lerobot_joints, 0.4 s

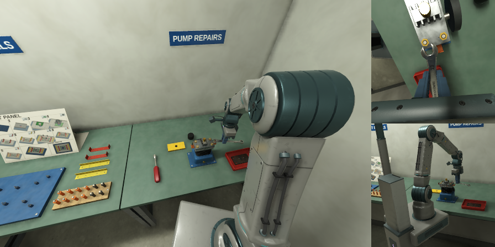R joints -22 15 -19 117 6 49 80, 477 39 187, 0 -1 -100, 99 16 0, 13. Torso joints 557. Base. Head 11 43. Camera 5 166 724, 72 14 -68, 19 -98 0
{"j1.pos": -21.8, "j2.pos": 15.4, "j3.pos": -18.7, "j4.pos": 117.0, "j5.pos": 6.0, "j6.pos": 48.7, "j7.pos": 80.3, "grip.pos": 12, "t1.pos": 557.2, "forward.pos": 0.0, "left.pos": 0.0, "turn_left.pos": 0.0, "pan.pos": 10.8, "tilt.pos": 43.0}

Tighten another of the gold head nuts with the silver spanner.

{"j1.pos": -19.7, "j2.pos": 17.5, "j3.pos": -16.8, "j4.pos": 115.6, "j5.pos": 6.3, "j6.pos": 48.1, "j7.pos": 70.4, "grip.pos": 0, "t1.pos": 557.2, "forward.pos": 0.0, "left.pos": 0.0, "turn_left.pos": 0.0, "pan.pos": 10.7, "tilt.pos": 43.0}
